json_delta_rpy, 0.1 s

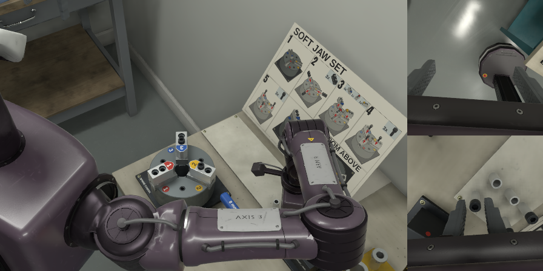R 455 -366 917, 0 0 -100, 93 36 0, 26. L 495 345 1214, 0 0 -100, 0 -100 0, 110. Base. Camera -191 -500 1973, 55 31 -78, 51 -86 1

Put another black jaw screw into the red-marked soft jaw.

{"right": {"grip": 0.01}}
